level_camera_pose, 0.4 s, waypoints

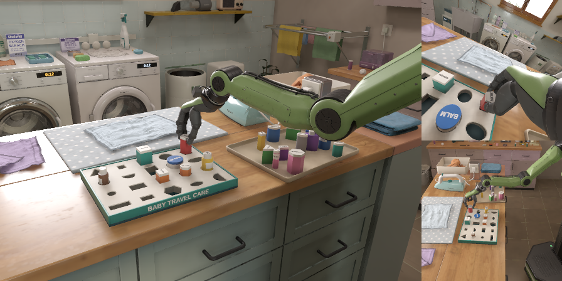R -61 398 960, -20 98 -7, -53 -5 85, 22, tips 15 28 124, 24 65 125, 6 65 125, -10 43 56. Base. Camera 467, 1 39 92, 100 -2 0
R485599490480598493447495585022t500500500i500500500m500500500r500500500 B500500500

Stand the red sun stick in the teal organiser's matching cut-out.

R485602490479598492447495585008t501511497i499495498m500497499r500499500
